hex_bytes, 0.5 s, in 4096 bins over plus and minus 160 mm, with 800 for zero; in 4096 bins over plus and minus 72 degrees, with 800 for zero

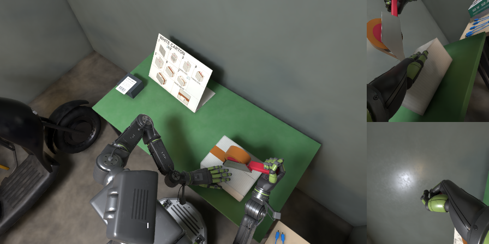R 274 899 310, -17 -72 67, 88 19 43, 0, tips 36 65 102, 21 42 64, 5 41 64, -10 37 61, -22 34 59. L 54 1237 295, 41 91 7, -90 42 -12, 33, tips 56 -104 74, 26 -147 93, 3 -157 97, -18 -148 94, -40 -124 84. Base. Camera 1311, -6 89 46, 100 7 0

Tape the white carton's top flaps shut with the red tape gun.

A89A004DC7E7874834FFF8008008008008008008008008008008008008008008008037FD802800800800D1C80080080080882181880E81A81D7F78128157EF7FA7FF800800800
